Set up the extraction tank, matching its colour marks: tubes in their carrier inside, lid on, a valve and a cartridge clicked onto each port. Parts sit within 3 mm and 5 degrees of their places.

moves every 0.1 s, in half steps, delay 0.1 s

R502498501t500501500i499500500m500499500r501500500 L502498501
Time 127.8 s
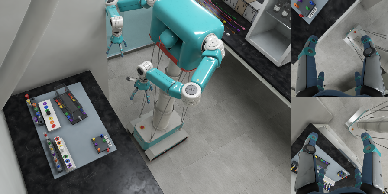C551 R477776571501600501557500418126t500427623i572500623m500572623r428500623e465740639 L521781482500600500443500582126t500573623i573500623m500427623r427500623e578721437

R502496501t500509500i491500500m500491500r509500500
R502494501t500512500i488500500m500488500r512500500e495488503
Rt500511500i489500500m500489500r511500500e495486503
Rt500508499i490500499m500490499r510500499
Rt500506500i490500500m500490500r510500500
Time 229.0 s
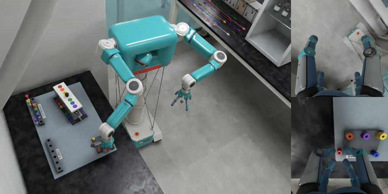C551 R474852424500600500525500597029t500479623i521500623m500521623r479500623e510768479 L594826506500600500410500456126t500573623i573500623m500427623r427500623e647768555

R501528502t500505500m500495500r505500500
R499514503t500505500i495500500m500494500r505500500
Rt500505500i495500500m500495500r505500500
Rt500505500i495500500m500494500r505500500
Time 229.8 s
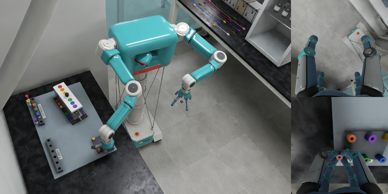C551 R474856424500600500524500597013t500487624i513500624m500513624r487500624e509770480 L594826506500600500410500456126t500573623i573500623m500427623r427500623e647768555

R498476501t500514492i482500488m500480488r519500488
R496450505t500514492i481500488m500480488r520500488
R485426517500498500500r519500488
R470414531e522438505
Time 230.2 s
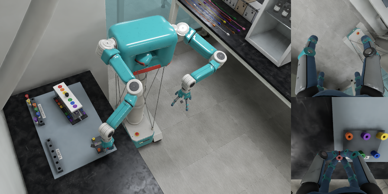C551 R472847425500600500524500597010t500488623i511500623m500512623r488500623e512765480 L594826506500600500410500456126t500573623i573500623m500427623r427500623e647768555

R455424551500496500500e512426497
R440444566e503428493
R433460576502496499500
R430470580e498486497
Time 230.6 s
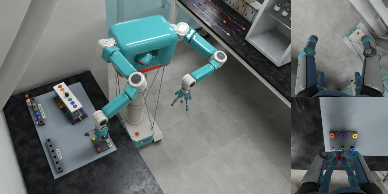C551 R461834438500600500522500598010t500488623i511500623m500512623r488500623e513751480 L594826506500600500410500456126t500573623i573500623m500427623r427500623e647768555

R429472578500498500500e501518502
R429472578500496500500e491520494
R429470578
R429470578500496500500
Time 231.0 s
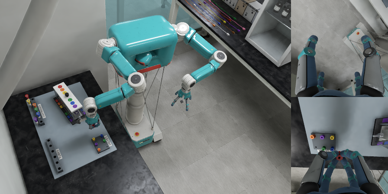C551 R448829453500600500520500598010t500488623i511500623m500512623r488500623e513753479 L594826506500600500410500456126t500573623i573500623m500427623r427500623e647768555

R429472578
R429472578
R428472579503496501500
R428472579
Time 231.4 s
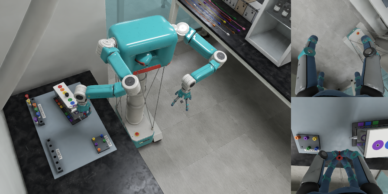C551 R431822471500600500517500598010t500488623i511500623m500512623r488500623e502753471 L594826506500600500410500456126t500573623i573500623m500427623r427500623e647768555

R429472578500496500500
R429470578e408500462
R429472578500496500500e400496465
R429472578e392488471
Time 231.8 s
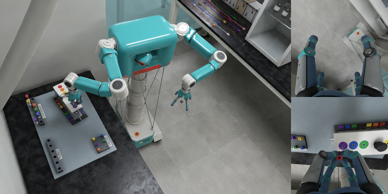C551 R415817488500600500515500599010t500488623i511500623m500512623r488500623e483753463 L594826506500600500410500456126t500573623i573500623m500427623r427500623e647768555

R429472578500496500500e385486478
R429472578
R429472578500496500500
R429472578
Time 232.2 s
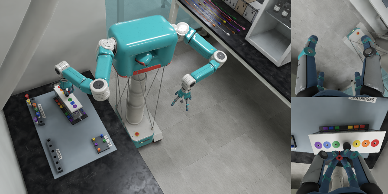C551 R402812503500600500513500599010t500488623i511500623m500512623r488500623e464751460 L594826506500600500410500456126t500573623i573500623m500427623r427500623e647768555

R429474578501496502500
R431480577
R439512567502498499500
R452546551502496499500
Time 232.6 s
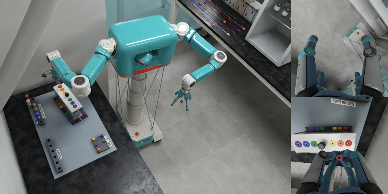C551 R387807519500600500511500599010t500488623i511500623m500512623r488500623e438751464 L594826506500600500410500456126t500573623i573500623m500427623r427500623e647768555

R474556529
R492548510
R500528500
hold
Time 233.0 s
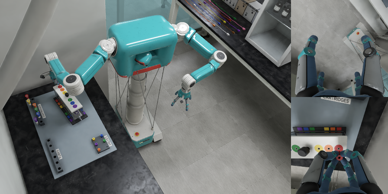C551 R382818524500600500509500600010t500488623i511500623m500512623r488500623e427754468 L594826506500600500410500456126t500573623i573500623m500427623r427500623e647768555

hold
hold
R501508502
R500520500
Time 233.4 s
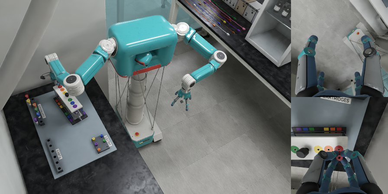C551 R382819524500600501509499600010t500488623i511500623m500512623r488500623e427754468 L594826506500600500410500456126t500573623i573500623m500427623r427500623e647768555

R500520500
R500514500
R501508502
hold
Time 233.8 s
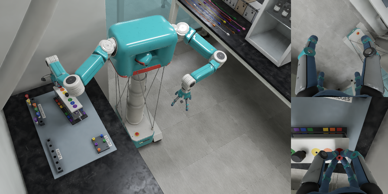C551 R383823524500600501509499600010t500488623i511500623m500512623r488500623e427756468 L594826506500600500410500456126t500573623i573500623m500427623r427500623e647768555

hold
hold
Rt500518489i475499482m500473481r526499481
R500500500t500521486i471499478m500470477r530499477
R500504500i471499477r530499476
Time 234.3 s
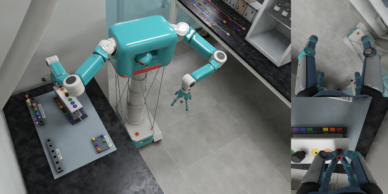C551 R383824524500600501509499600009t500489623i511500622m500511623r488500622e427756468 L594826506500600500410500456126t500573623i573500623m500427623r427500623e647768555

R498508501m500470477r530499477
R499510503i471499478r530499477
R498512501
R498518501
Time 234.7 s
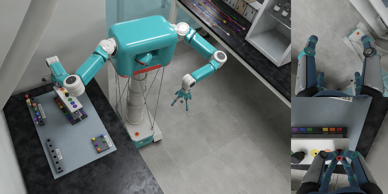C551 R383824524499600501509499600009t500489622i511500622m500511622r488500622e427756468 L594826506500600500410500456126t500573623i573500623m500427623r427500623e647768555

R500522500499500498500
R500524500
R500528500
R500532500
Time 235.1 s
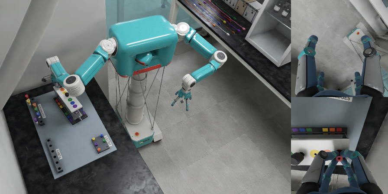C551 R383825524499600500510500600008t500489622i511500622m500511622r489500622e427757468 L594826506500600500410500456126t500573623i573500623m500427623r427500623e647768555

R496500501500500500500
R497500499
hold
hold
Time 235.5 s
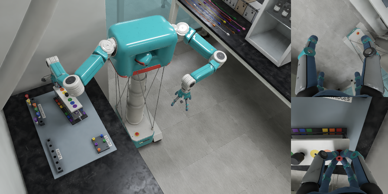C551 R382825524499600500510500600009t500489622i511500622m500511622r488500622e427756468 L593826506500600500410500456126t500573623i573500623m500427623r427500623e647768555

R501504502501500497500
hold
Rt500518489i476500483m500475482r525500483
R501502502t500507497i490500495m500489495r510500495
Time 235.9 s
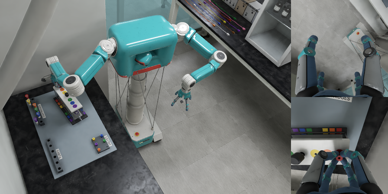C551 R383825524499600500510500600009t500489622i511500622m500511622r488500622e427756468 L594826506500600500410500456126t500573623i573500623m500427623r427500623e647768555

R498500501499498498500t500499500i501500500m500501500r499500500
R498500501t500498500i502500500m500502500r498500500
Rt500497500i503500500m500503500r497500500
Rt500496500i504500500m500503500r497500500
Rt500494500i506500500m500506500r495500500
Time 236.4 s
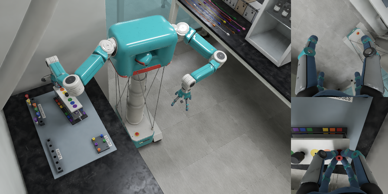C551 R382825524500600500509500600015t500486623i514500622m500514623r485500623e426756468 L594826506500600500410500456126t500573623i573500623m500427623r427500623e647768555

hold
Rt500497500i504500501
hold
R498494501t500498501i503500501m500503501r497500501
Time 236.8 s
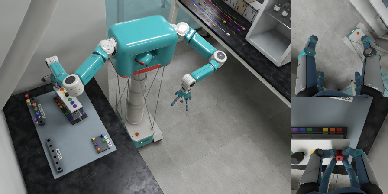C551 R382825524500600500509500600025t500480623i519500623m500519623r481500623e426756468 L594826506500600500410500456126t500573623i573500623m500427623r427500623e647768555

R500476500t500498500
R503454498500502500500m500502500
R518436481t500499500m500501500
R536430460500504500500r499500500
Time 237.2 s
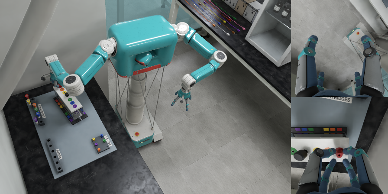C551 R383818523500600500510500600029t500479623i521500623m500521623r479500623e430753467 L593826506500600500410500456126t500573623i573500623m500427623r427500623e647768555

R553456439
R563494425500504500500
R568516417500504500500
R568522417500504500500
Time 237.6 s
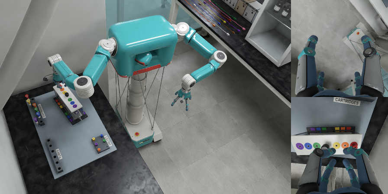C551 R395812509500600500512500599029t500478623i521500623m500521623r478500623e452751461 L594826506500600500410500456126t500573623i573500623m500427623r427500623e647768555

R568524417500504500500
R568524417500504500500
R568524417499504498500
R566524415499504498500
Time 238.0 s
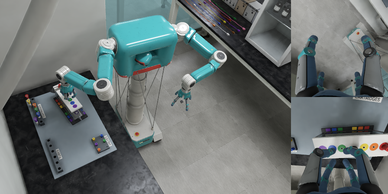C551 R410818491500600501515499599029t500478623i521500623m500521623r478500623e477750462 L594826506500600500410500456126t500573623i573500623m500427623r427500623e647768555

R565526417498504501500
R566524418498504501500
R566524418500504500500
R568524417500504500500e560496530
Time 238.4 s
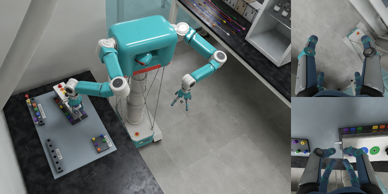C551 R422823475500600500517500598029t500478623i521500623m500521623r478500623e492750466 L594826506500600500410500456126t500573623i573500623m500427623r427500623e647768555

R568524417500504500500e549498527
R568524417499506498500e543502525
R564526419e532508520
R562530420498504501500e528530520
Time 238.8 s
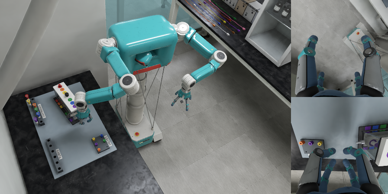C551 R437829456500600500521500598029t500478623i521500623m500521623r478500623e503750472 L594826506500600500410500456126t500573623i573500623m500427623r427500623e647768555

R552550434498504501500e519558518
R540574452500504500500e507574514
R521576477499504498500e498572511
R507558493e493554507
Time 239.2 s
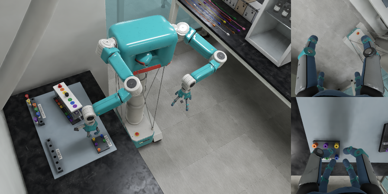C551 R448841442499600501523500597029t500478623i521500623m500521623r478500623e507760476 L594826506500600500410500456126t500573623i573500623m500427623r427500623e647768555

R500530500
R498508501500500500500
R498498501
hold
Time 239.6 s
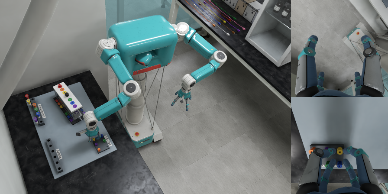C551 R449849441500600500524500597029t500478623i521500623m500521623r478500623e506768477 L594826506500600500410500456126t500573623i573500623m500427623r427500623e647768555

R499498503
R498508504
R498522504t500504500i496500500m500497500r504500500
R498528501t500505500i495500500m500495500r506500500e494530506
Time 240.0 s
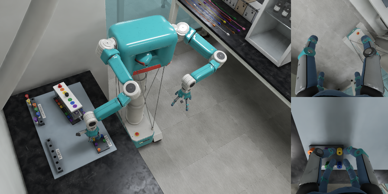C551 R449851441500600500524500597029t500478623i521500623m500521623r478500623e506768477 L594826506500600500410500456126t500573623i573500623m500427623r427500623e647768555

R498526501t500505500i494500500e499538513
R498516501t500505500i494500500m500495500r506500500e499530510
Rt500505500i494500500m500495500r506500500
Rt500505500i494500500m500495500r506500500
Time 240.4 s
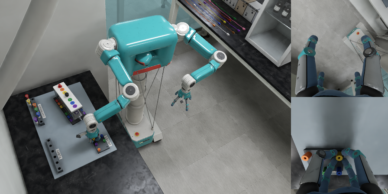C551 R449856441500600500524500597018t500484623i515500624m500516623r484500624e505775479 L594826506500600500410500456126t500573623i573500623m500427623r427500623e647768555

Rt500505500i494500500m500495500r501500500
Rt500502500i498500499m500498499r503500499
Rt500505497i491500495m500491495r511500494
R501496502t500509494i486500491m500485491r518500490
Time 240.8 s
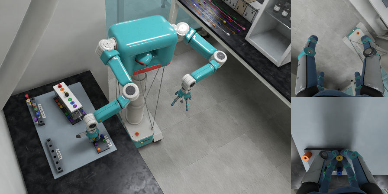C551 R449855441500600500524500597014t500487624i512500624m500515624r485500624e505775479 L594826506500600500410500456126t500573623i573500623m500427623r427500623e647768555

R499478503t500510494i485500491m500485491
R498454504t500509495i486500492m500485492
R491428511500498500500t500508496i487500493
R484412523500496500500
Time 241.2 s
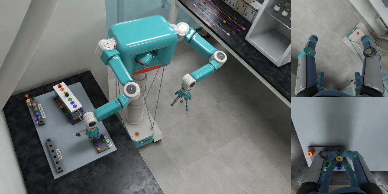C551 R449849441500600500524500597011t500489622i511500623m500514623r486500624e506772478 L594826506500600500410500456126t500573623i573500623m500427623r427500623e647768555

R469414540500496500500
R456428557500496500500
R444442568500496500500
R440454573
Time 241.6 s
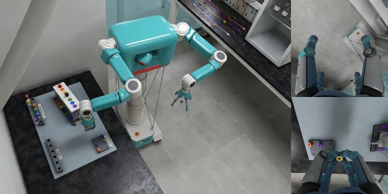C551 R440831453500600500521501598011t500489622i511500623m500514623r486500624e507764477 L594826506500600500410500456126t500573623i573500623m500427623r427500623e647768555

R438460577502496499500e466488474
R439462578502496499500e460488472
R438462577500496500500
R438462577500496500500
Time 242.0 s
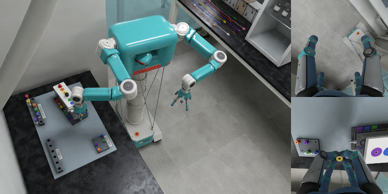C551 R429824467500600500519500598011t500489622i511500623m500514623r486500624e502762472 L594826506500600500410500456126t500573623i573500623m500427623r427500623e647768555

R436460578500496500500
R438460577500496500500i488501494m499485493r517501491
R438462577500496500500i488501494m499485492r517501491
R438462577500496500500i488501494m498485492r517501491
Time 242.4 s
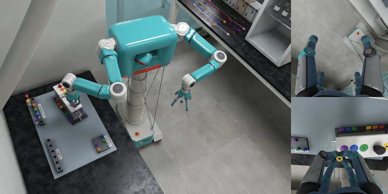C551 R414815485500600500515500599011t500489622i511500623m500514623r486500624e483761464 L594826506500600500410500456126t500573623i573500623m500427623r427500623e647768555

R438462577500496500500i488501494m498485492r517501491
R438462577500496500500i488501493m498485492r517501491
R438466580502494499500i488501493m498485492r517501491
R438476577i488501493m498485492r517501491
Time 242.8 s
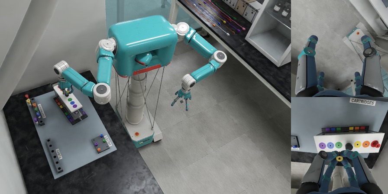C551 R402808500500600499513501599011t500489623i511500623m500514623r487500624e466760461 L594826506500600500410500456126t500573623i573500623m500427623r427500623e647768555

R451514561501496502500i488501494m498485492r517501491
R469552540501496502500i488501494m498485492r517501491
R484562520i488501494m498485492r517501491
R494550506500498500500i487501493m498484491r518501490
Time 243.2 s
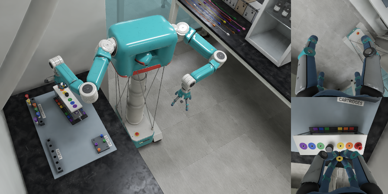C551 R393815511500600500510500600011t500489623i511500623m500514623r487500624e447764463 L594826506500600500410500456126t500573623i573500623m500427623r427500623e647768555

R500528500i488501494m498485492r517501491
Ri488501494m498485492r517501491
Ri488502494m498485492r517501491
R498498501i488502494m498485492r517501491
